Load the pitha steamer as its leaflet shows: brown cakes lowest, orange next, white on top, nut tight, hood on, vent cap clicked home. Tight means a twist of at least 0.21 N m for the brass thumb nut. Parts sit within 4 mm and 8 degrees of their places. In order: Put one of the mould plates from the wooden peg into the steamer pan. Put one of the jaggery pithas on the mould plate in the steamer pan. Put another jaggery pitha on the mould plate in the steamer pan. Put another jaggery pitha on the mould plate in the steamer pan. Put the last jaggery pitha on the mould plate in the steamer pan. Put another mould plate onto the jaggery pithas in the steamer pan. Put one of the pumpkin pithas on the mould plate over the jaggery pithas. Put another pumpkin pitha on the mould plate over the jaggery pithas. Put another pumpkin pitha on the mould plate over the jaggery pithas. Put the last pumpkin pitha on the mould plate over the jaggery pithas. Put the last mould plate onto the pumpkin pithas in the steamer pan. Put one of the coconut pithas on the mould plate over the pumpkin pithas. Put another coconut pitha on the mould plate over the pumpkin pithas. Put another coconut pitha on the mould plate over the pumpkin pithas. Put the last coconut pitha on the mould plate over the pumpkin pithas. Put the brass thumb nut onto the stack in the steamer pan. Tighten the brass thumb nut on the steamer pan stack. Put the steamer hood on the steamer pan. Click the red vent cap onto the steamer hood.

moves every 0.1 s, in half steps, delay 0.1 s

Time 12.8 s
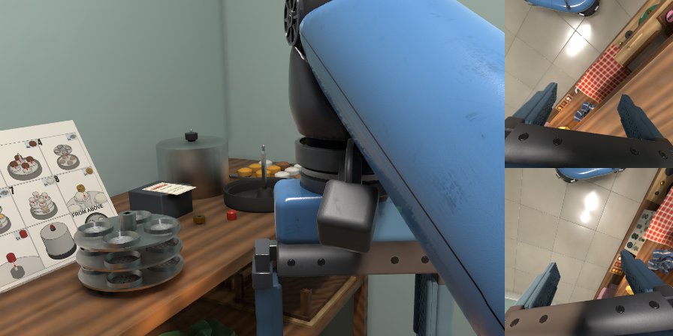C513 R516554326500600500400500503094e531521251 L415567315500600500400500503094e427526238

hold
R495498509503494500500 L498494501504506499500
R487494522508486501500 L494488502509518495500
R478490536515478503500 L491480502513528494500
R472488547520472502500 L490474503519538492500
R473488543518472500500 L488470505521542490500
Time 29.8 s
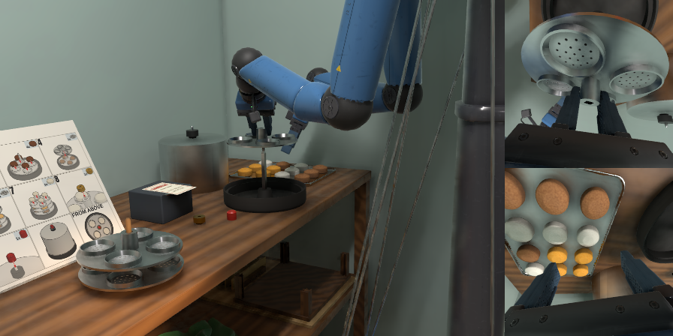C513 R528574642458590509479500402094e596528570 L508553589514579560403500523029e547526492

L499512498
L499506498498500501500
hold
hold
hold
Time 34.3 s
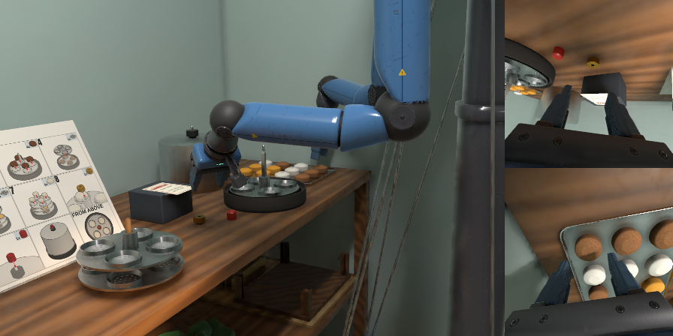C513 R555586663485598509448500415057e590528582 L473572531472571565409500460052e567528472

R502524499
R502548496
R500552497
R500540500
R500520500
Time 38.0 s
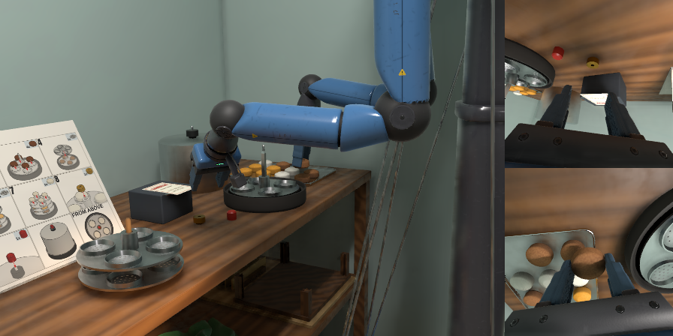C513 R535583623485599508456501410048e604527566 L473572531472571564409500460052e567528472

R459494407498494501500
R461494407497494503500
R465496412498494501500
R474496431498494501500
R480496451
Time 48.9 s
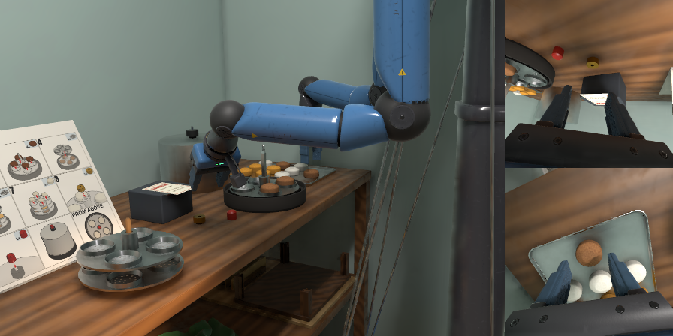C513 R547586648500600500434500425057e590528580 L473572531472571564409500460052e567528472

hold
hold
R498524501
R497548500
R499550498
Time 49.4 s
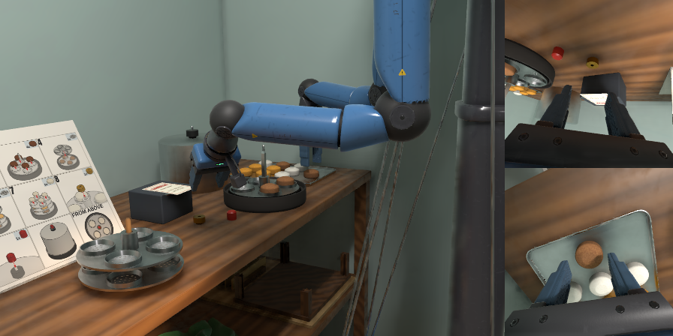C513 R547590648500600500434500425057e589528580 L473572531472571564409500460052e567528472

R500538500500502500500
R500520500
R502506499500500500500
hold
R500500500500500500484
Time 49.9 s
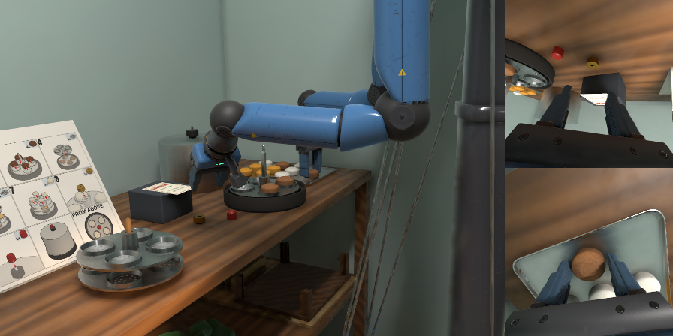C513 R547597648500600500434500425057e589528580 L473572531472571564409500460052e567528472

R500500500
hold
hold
hold
hold
R500496500
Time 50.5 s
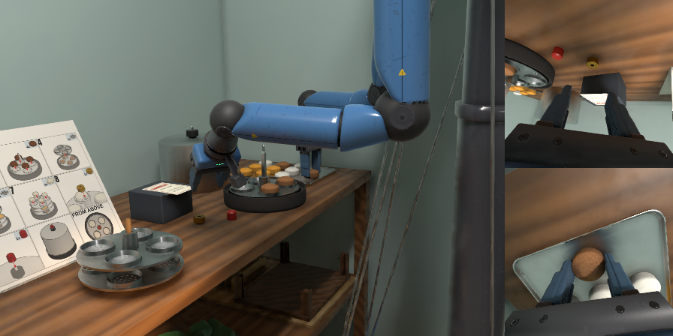C513 R547597648500600500433500425048e589528580 L473572531472571564409500460052e567528472

R500480500
R499462498
R488448486
R475444474500498500500
R456460453500496500500
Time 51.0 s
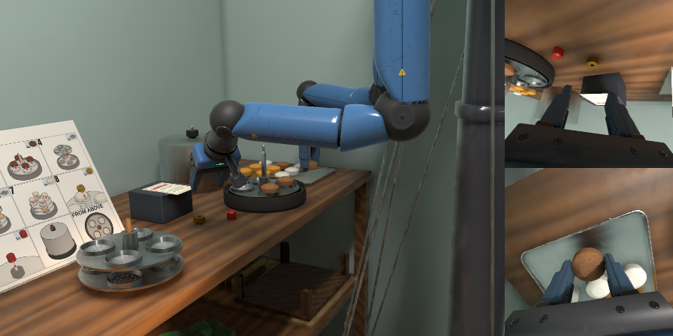C513 R545588645500600500434500425047e590529579 L473572531472571564409500460052e567528472

R440482438
R434492430500496500500
R434494427498496501500
R434494427498496501500
R433494429498496501500
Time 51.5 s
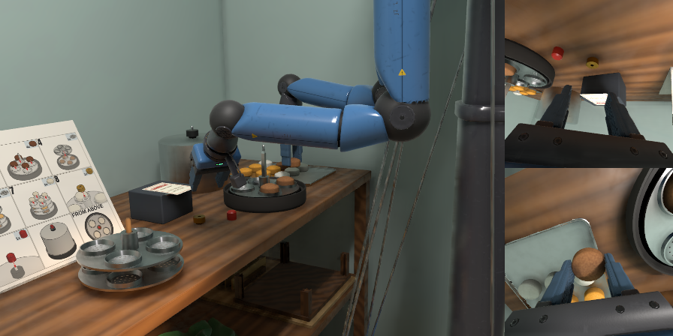C513 R528583628500600501436501423047e591529578 L473572531472571564409500460052e567528472

R433494429498496501500
R433494429498496501500
R433494429498496501500
R438496432
R451496447498498501500
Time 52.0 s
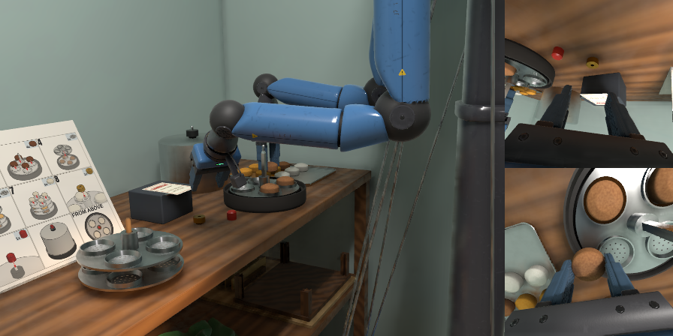C513 R510582608500600501439501420047e586528580 L473572531472571564409500460052e567528472

R465496464
R482498481
R495500494500498500500
hold
hold
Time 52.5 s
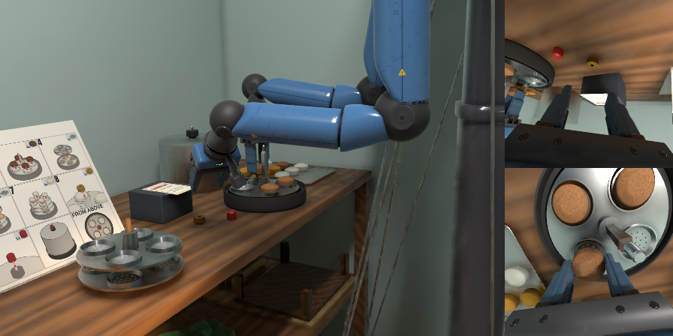C513 R504581602500600500441500420047e581528580 L473572531472571564409500460052e567528472

R500512503
R500526503
R498530501
R500524500500500500510
R500514500
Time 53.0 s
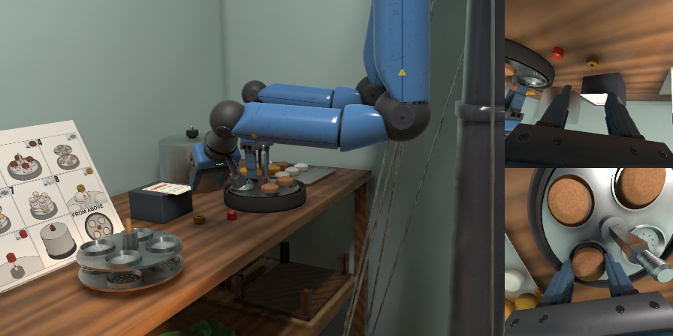C513 R503586602500600500441500420047e581528580 L473572531472571564409500460052e567528472

hold
R500500500
R500500500
hold
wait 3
R501474502
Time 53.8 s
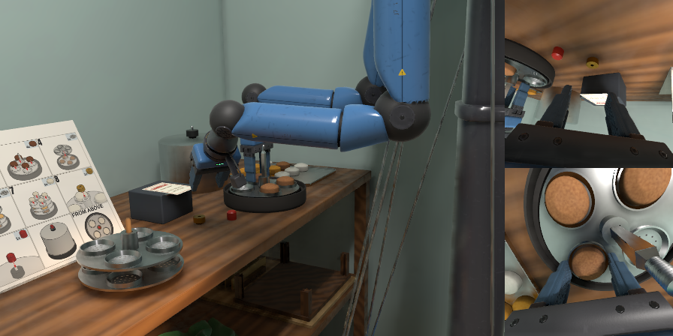C513 R503588602500600500441500420057e580528580 L473572531472571564409500460052e567528472

R504450507
R510452536
R518470568
R523488587
R527504595
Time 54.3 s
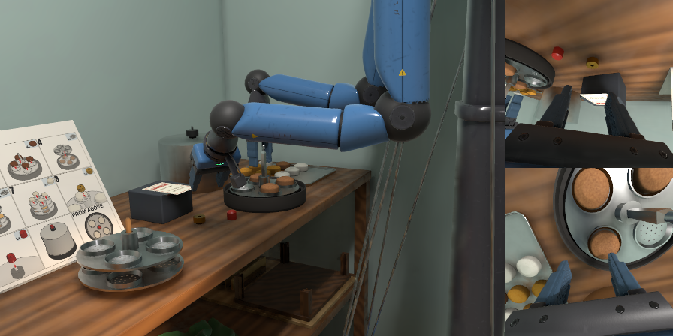C513 R506578612500600500441500420057e580528582 L473572531472571564409500460052e567528472

R528512599
R528512599
R528512596
R528512596
R527510598
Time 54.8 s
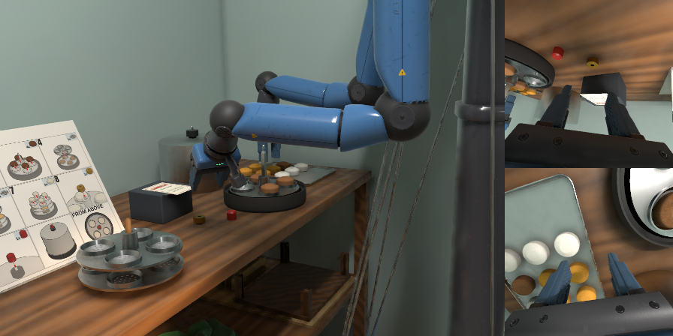C513 R514581639500600500441500420057e577527588 L473572531472571564409500460052e567528472

R525510599
R527512598
R527512598
R528510596
R526508590500500500500
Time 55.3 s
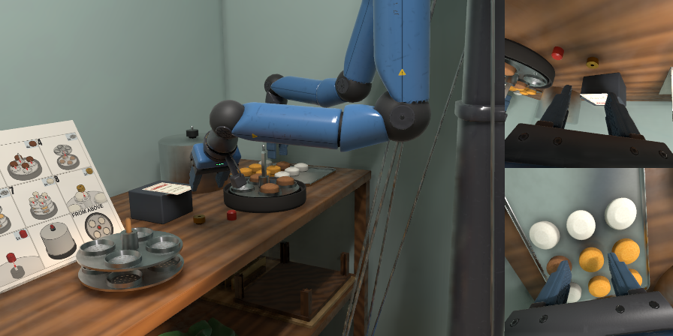C513 R522585666500600500441500420057e571523602 L473572531472571564409500460052e567528472

R521506571
R514504551
R506502526
hold
hold
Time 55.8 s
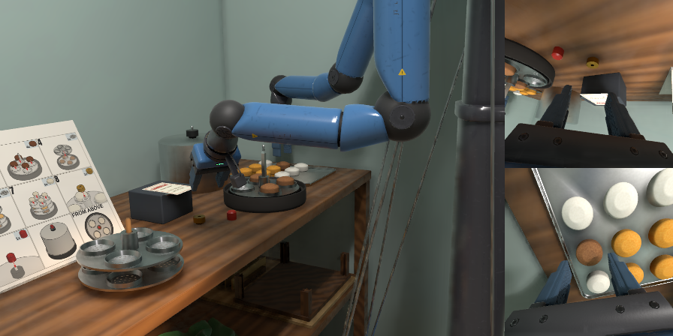C513 R526586681500600499441499420057e568518614 L473572531472571564409500460052e567528472

hold
hold
R500526497
R500550497
R502550499
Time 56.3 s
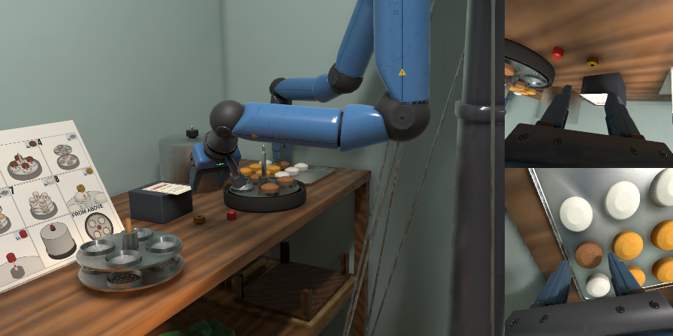C513 R526590680500600500441500420057e568518614 L473572531472571564409500460052e567528472

R500536500
R500520500
hold
hold
R500500500500500500483
hold
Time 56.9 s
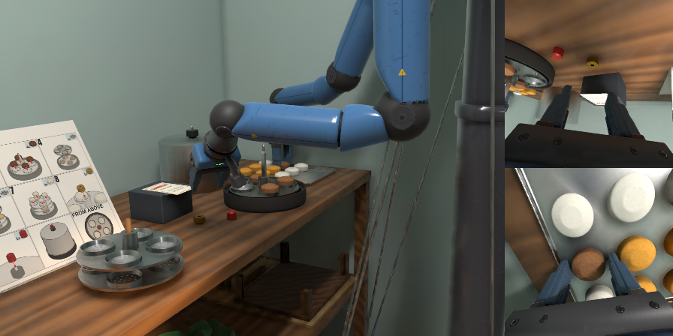C513 R526597680500600500441500420057e567517615 L473572531472571564409500460052e567528472

hold
hold
hold
hold
R502496499
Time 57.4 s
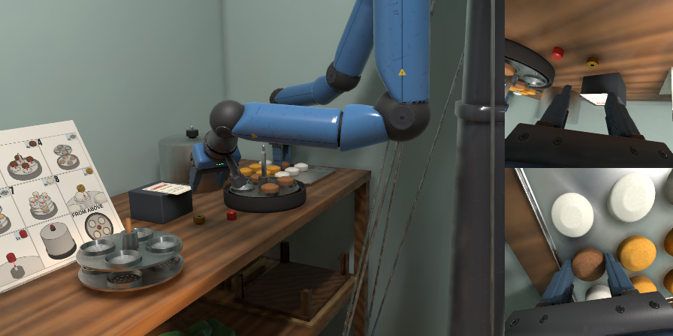C513 R526597680500600500441500420048e567517615 L473572531472571564409500460052e567528472

R502478499
R499458496500500500504
R493444480
R485442458500498500500
R478458430500494500500
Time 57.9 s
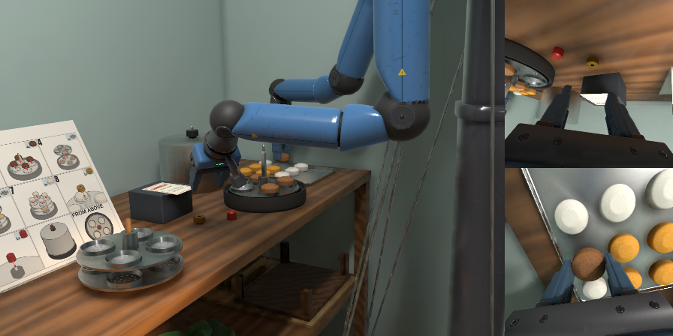C513 R524586676500600500441500419048e569520610 L473572531472571564409500460052e567528472

R468478409499492498500
R466488400499492498500
R466488400500492500500
R466488400500492500500
R466488400498492501500
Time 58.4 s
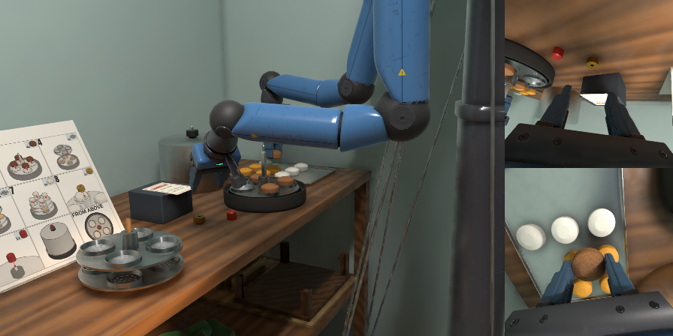C513 R516581652500600501447501415048e572524597 L473572531472571564409500460052e567528472

R466490400497492500500
R466490400497492500500
R466492400498494501500
R466494400500494500500
R466496400500492500500
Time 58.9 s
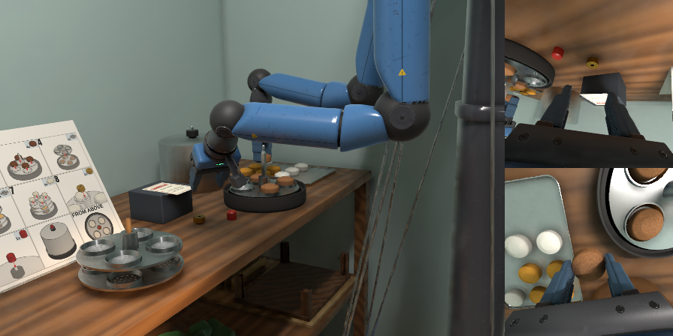C513 R507578625500600501453501412048e576527587 L473572531472571564409500460052e567528472

R466498400498492501500
R466500400497492500500
R466504400497492500500
R466506400498492501500
R467508405500492500500
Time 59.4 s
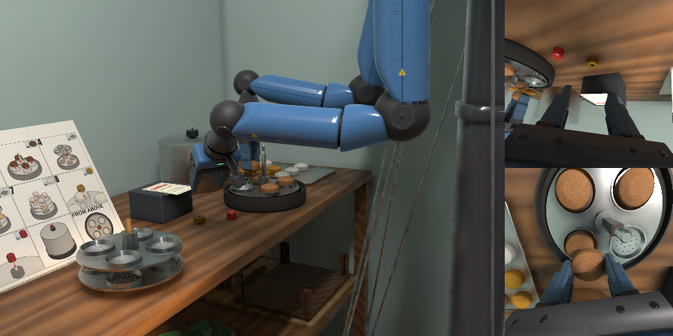C513 R498579598500600500460500409048e575527581 L473572531472571564409500460052e567528472

R475510427
R483512452498496501500
R491510476
hold
hold
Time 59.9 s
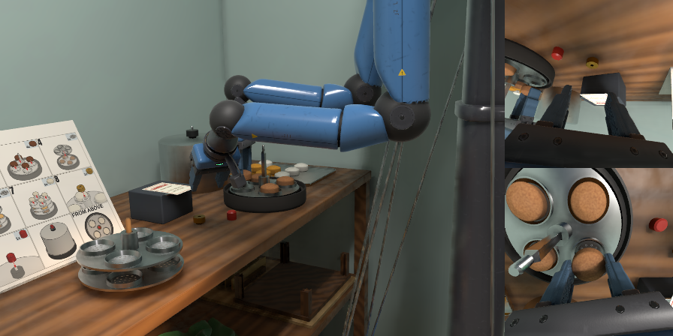C513 R493581584500600500463500407048e572527579 L473572531472571564409500460052e567528472

R500498500
hold
hold
R500514500
R498528501
R498530501
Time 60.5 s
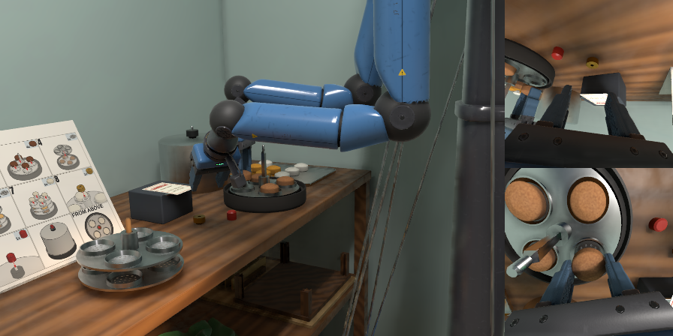C513 R493582584500600500463500407048e572527579 L473572531472571564409500460052e567528472

R500522500500500500510
R500514500500500500509
hold
R500500500
hold
